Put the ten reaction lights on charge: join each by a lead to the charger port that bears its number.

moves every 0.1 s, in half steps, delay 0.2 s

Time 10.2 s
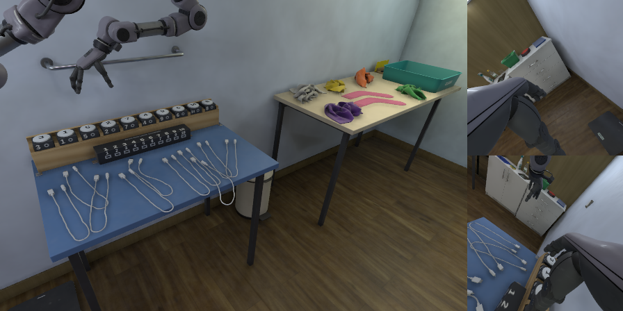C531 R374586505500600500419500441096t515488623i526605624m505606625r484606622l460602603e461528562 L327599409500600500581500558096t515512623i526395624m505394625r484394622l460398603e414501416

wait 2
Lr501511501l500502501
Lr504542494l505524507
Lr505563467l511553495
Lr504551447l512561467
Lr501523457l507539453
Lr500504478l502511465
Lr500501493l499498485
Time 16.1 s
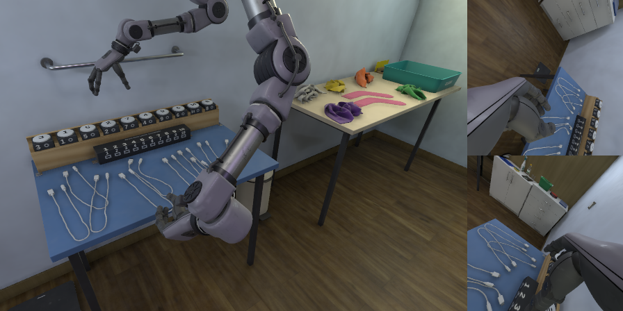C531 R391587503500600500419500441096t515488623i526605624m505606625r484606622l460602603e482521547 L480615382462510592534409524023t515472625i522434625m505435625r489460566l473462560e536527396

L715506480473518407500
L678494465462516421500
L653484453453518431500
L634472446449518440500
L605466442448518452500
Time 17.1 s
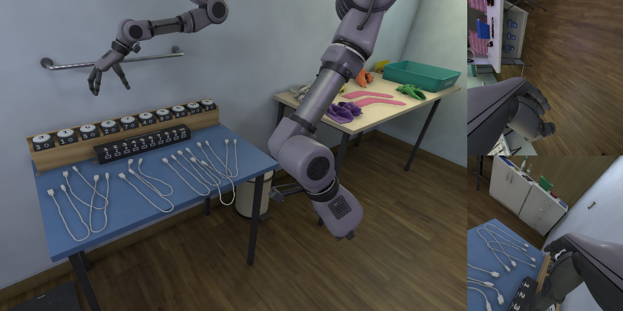C531 R391587503500600500419500441096t515488623i526605624m505606625r484606622l460602603e483521547 L563608362530576558443466574023t515472625i522434625m505435625r489460566l473462560e562496395

L505490464461472503500
L502494468463468507500
L505496469466466508500
L502498472470466508500
L503498474472466507500
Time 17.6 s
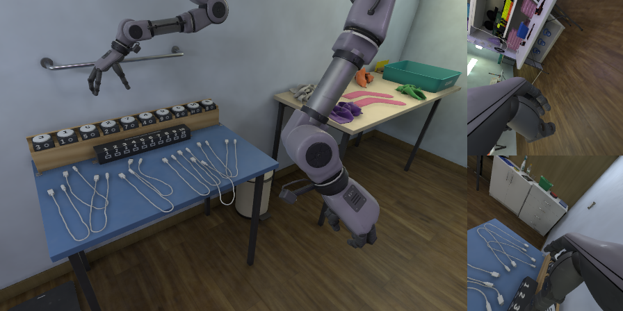C531 R391587503500600500419500441096t515488623i526605624m505606625r484606622l460602603e483521546 L564605351519593532426492567023t515472625i522434625m505435625r489460566l473462560e563491393

L504498476474468506500
L506498479477470507500
L505498482481474507500
L503498483483476506500
L502498486485478505500
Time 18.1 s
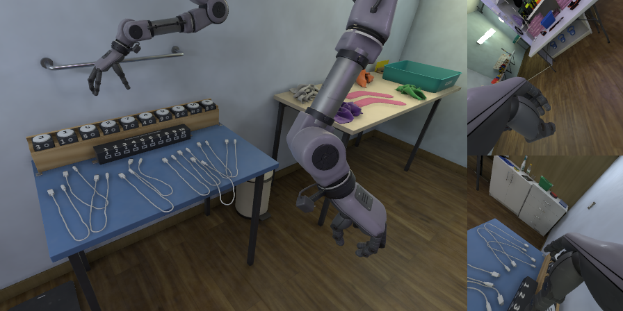C531 R390587503500600500419500441096t515488623i526605624m505606625r484606622l460602603e483521546 L564605344506599513410500544023t515472625i522434625m505435625r489460566l473462560e562490391

L503498488487482504500
L505498491490486503500
L502500495494492501500
L500500496496494502500
hold
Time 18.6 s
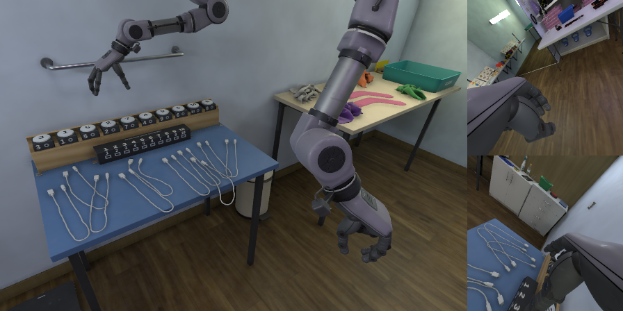C531 R390587503500600500419500441096t515488623i526605624m505606625r484606622l460602603e483521546 L565605340500600502404500528023t515472625i522434625m505435625r489460566l473462560e562490390

hold
hold
hold
R500504500 L500504500
R500516500e500514500 L500514500e501514502
R500530500e500530500 L500528500e501528497
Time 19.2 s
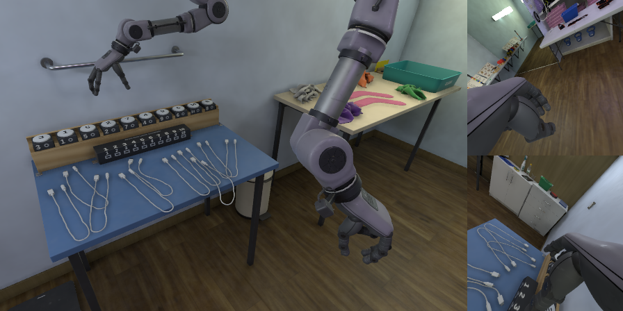C531 R391587503500600500419500441096t515488623i526605624m505606625r484606622l460602603e483521546 L565605339500600500403500526023t515472625i522434625m505435625r489460566l473462560e562491390

R500542500e500542500 L500542500e502544504
R500550500e496544502 L500552500e501562515
R498548501e498542501 L501550502e500556513
R500544500e500542500 L500544500e500546504
R500540500e500542500 L502540499e500540500
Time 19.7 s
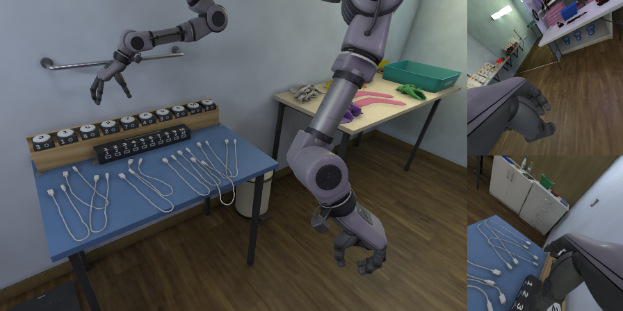C531 R390598503500600500419500441096t515488623i526605624m505606625r484606622l460602603e482530547 L565616340500600501403500526023t515472625i522434625m505435625r489460566l473462560e562503393

R500540500e500540500 L500540500e500540500
R500538500e500540500 L498538501e502538499
R500538500e502538499 L500538500e502536499
R500538500e502540499 L502538499e501536497
R501540502e500542500 L500542500e500540500
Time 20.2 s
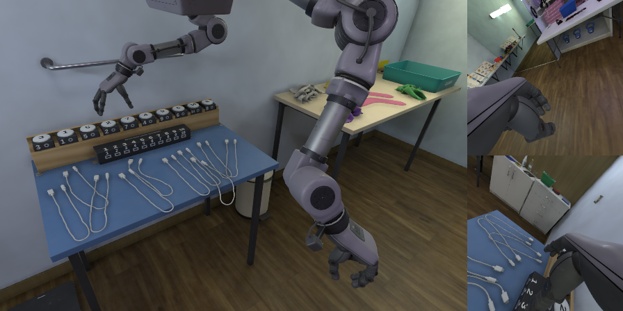C531 R390608503500600500419500441096t515488623i526605624m505606625r484606622l460602603e482541547 L565626339500600500403500526023t515472625i522434625m505435625r489460566l473462560e562513392

R500542500e500542500 L500542500e500542500
R500540500e502540499 L500538500e501538497
R500530500e504538498 L500530500e503522488
R500516500e504526498 L500516500e501506484
Le500498491
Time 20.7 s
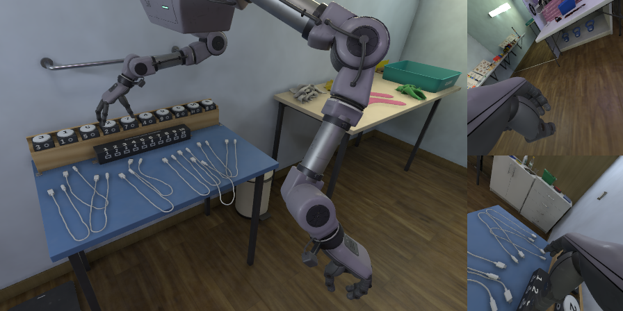C531 R390618503500600500419500441096t515488623i526605624m505606625r484606622l460602603e482551547 L565636340500600500403500526023t515472625i522434625m505435625r489460566l473462560e562523391

R500500500
hold
hold
hold
B500500498
B499500495
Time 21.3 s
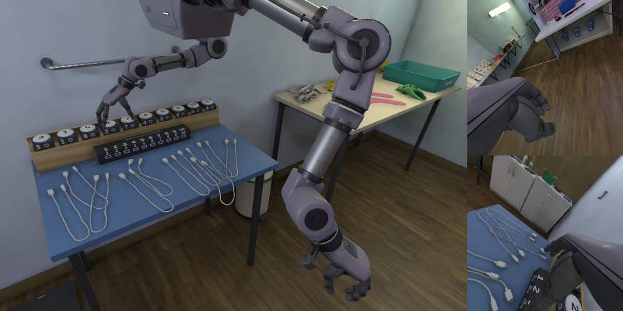C531 R390619503500600500419500441096t515488623i526605624m505606625r484606622l460602603e483553547 L565637340500600500403500526023t515472625i522434625m505435625r489460566l473462560e562522390

B498500490
L500500500 B497500484
B496500479
B495500474
B494500469
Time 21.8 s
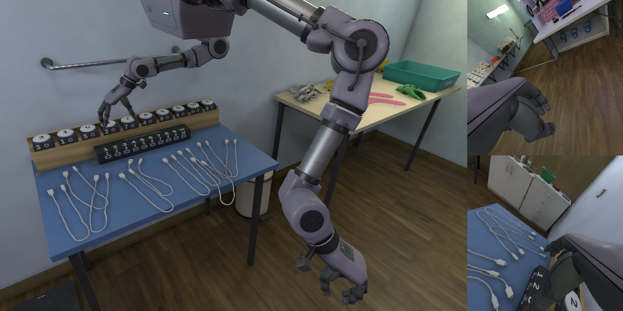C531 R392619506500600500417500444096t515488623i526605624m505606625r484606622l460602603e486553546 L561637337500600500404500529023t515472625i522434625m505435625r489460566l473462560e559522387

B493500465
B492500460
B492500456
B491500451
B490500447
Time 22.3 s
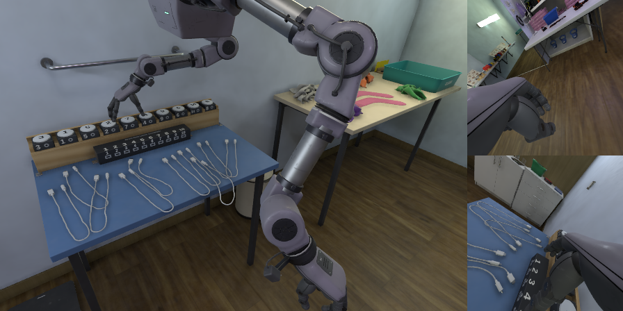C531 R399619517500600500411500455096t515488623i526605624m505606625r484606622l460602603e498553545 L545637328500600500409500541023t515472625i522434625m505435625r489460566l473462560e548522377

B489500442
B488501440
B488501436
B487501431
B487500429
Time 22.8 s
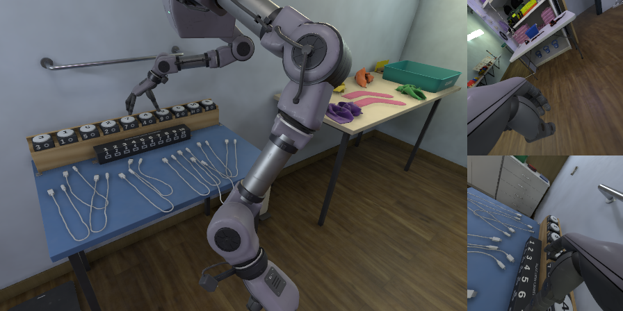C531 R412619533500600500403500474096t515488623i526605624m505606625r484606622l460602603e516553540 L517637318500600500419500559023t515472625i522434625m505435625r489460566l473462560e530523365

B486500427
B485501423
B485501421
B484501418
B484501416
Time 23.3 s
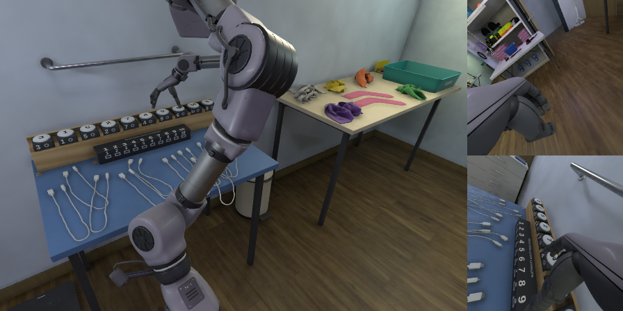C531 R435619549500600500400500501096t515488623i526605624m505606625r484606622l460602603e537553528 L478637314500600500438500578023t515472625i522434625m505435625r489460566l473462560e502523355

B484501413
B484501414
B483501411
B483501410
B483501409
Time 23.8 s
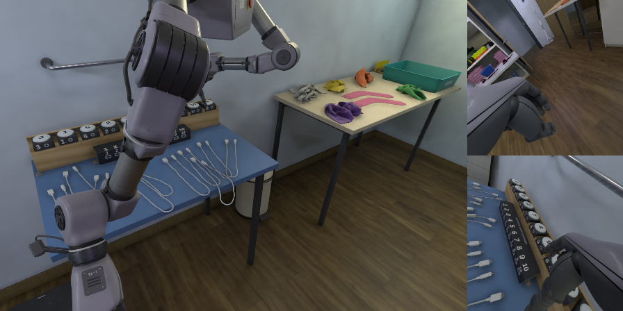C531 R465619559500600500405500532096t515488623i526605624m505606625r484606622l460602603e556553507 L433637322500600500465500594023t515472625i522434625m505435625r489460566l473462560e469523354

B483501410
B483501410
B483501411
B483501410
B483500413
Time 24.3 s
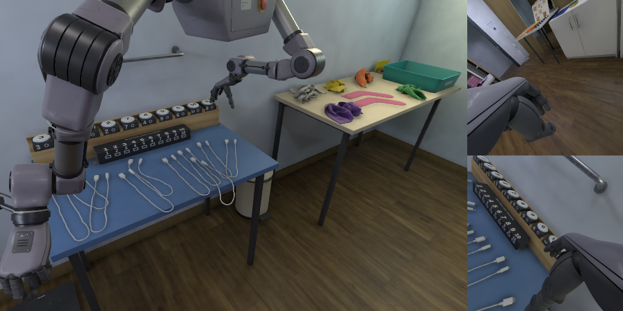C531 R499619559500600500421500561096t515488623i526605624m505606625r484606622l460602603e568553480 L391637345500600500498500600023t515472625i522434625m505435625r489460566l473462560e436523364

B484500414
B484501414
B484501415
B484501418
B484501419
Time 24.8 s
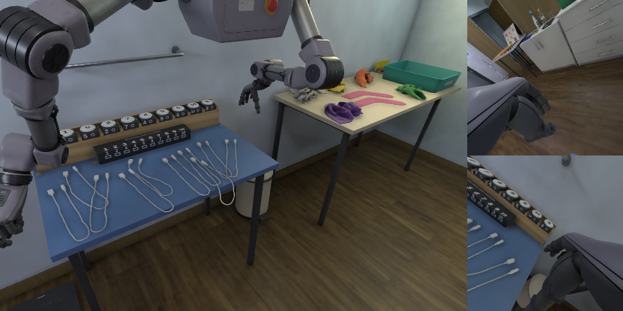C531 R529619549500600500444500583096t515488623i526605624m505606625r484606622l460602603e570553453 L361637379500600500529500596023t515472625i522434625m505435625r489460566l473462560e409523383

B485501422
B486500428
B487500431
B487501433
B488501436
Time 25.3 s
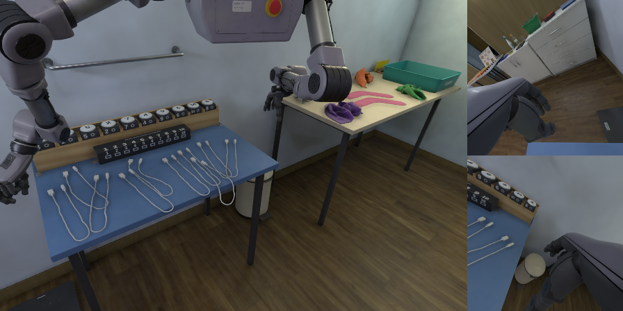C531 R553619532500600500470500595096t515488623i526605624m505606625r484606622l460602603e565553428 L343637417500600500555500584023t515472625i522434625m505435625r489460566l473462560e391523406

B489500440
B490500443
B490500447
B490500451
B491500456
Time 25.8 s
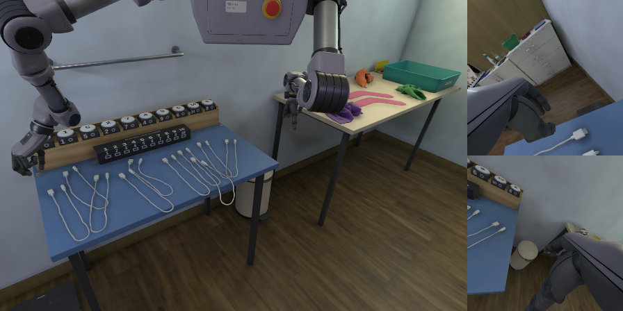C531 R568619514500600500491500600096t515488623i526605624m505606625r484606622l460602603e557553411 L338637449501600500572500570023t515472625i522434625m505435625r489460566l473462560e382523427

B493500462
B494500465
B495500471
B495500475
B496500480
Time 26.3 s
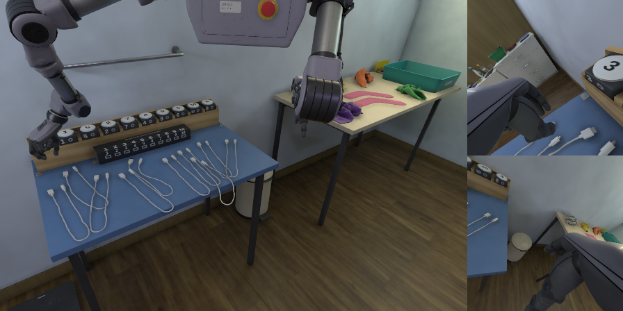C531 R575619500500600500507500600096t515488623i526605624m505606625r484606622l460602603e549553402 L338637471500600500582500557023t515472625i522434625m505435625r489460566l473462560e379523441

B497500485
B498500490
hold
hold
hold
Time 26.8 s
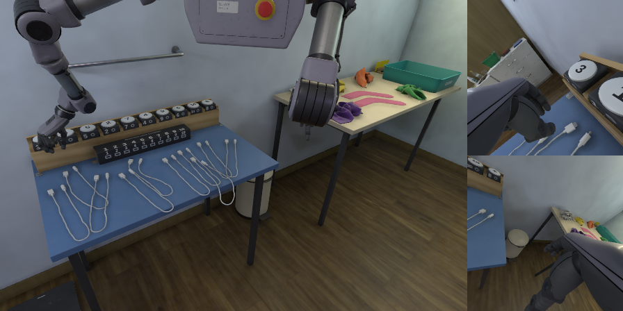C531 R577619495500600500512500599096t515488623i526605624m505606625r484606622l460602603e546553398 L338637478500600500585500553023t515472625i522434625m505435625r489460566l473462560e378523446

hold
hold
L497526499
L496556495
L498582492500498500500
L497588493501498502500
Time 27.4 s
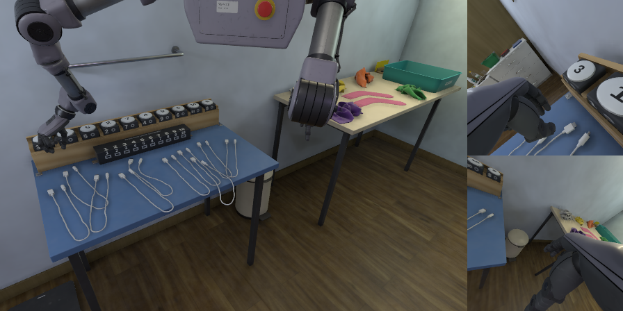C531 R577619496500600500512500599096t515488623i526605624m505606625r484606622l460602603e546553398 L338640478501600500585500553023t515472625i522434625m505435625r489460566l473462560e383531443

L498580496
L503560496
L501534497
hold
hold
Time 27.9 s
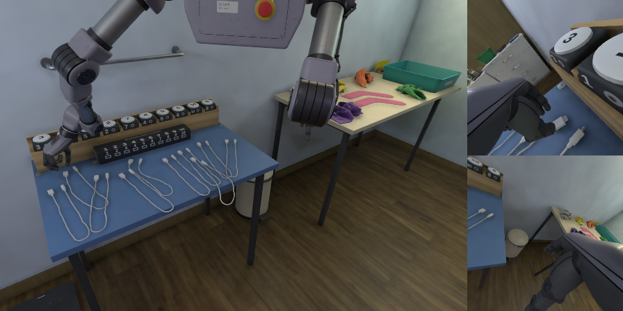C531 R577619495500600500512500599096t515488623i526605624m505606625r484606622l460602603e546553398 L337659476501600500584500554023t515472625i522434625m505435625r489460566l473462560e397553446

hold
L499518498500502500500
L499534498500504500500
L502536499
L502526499t500497500i500502500m500501500
